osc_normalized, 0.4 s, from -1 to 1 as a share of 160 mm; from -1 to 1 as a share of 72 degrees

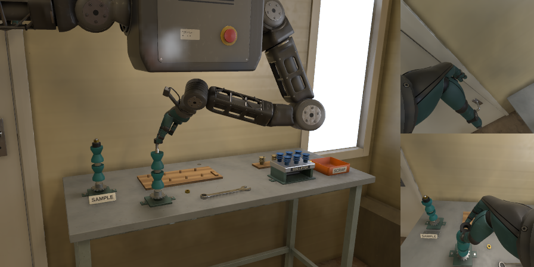R 198 39 228, 13 48 -87, 97 -26 0, 14, tips 15 27 124, 15 66 126, 7 45 64, -10 43 56. L 456 444 599, 0 0 -100, -100 0 0, 96, tips 15 12 123, 21 -106 124, 4 -106 125, -13 -107 122. Base. Camera -863 361 509, 89 -40 -23, -41 -91 1

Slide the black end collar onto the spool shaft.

[0.006, 0.021, -0.130, 0.000, 0.000, 0.000, 1.00, 0.000, 0.000, 0.000, 0.000, 0.000, 0.000, 0.000, 0.000, 0.000, 0.000, 0.000, 0.000, 0.000, 0.000, 0.000, 0.000, 0.000, 0.000, -1.00, 0.000, 0.000, 0.000, 0.000, 0.000, 0.000, 0.000, 0.000, 0.000, 0.000, 0.000, 0.000, 0.000, 0.000, 0.000]
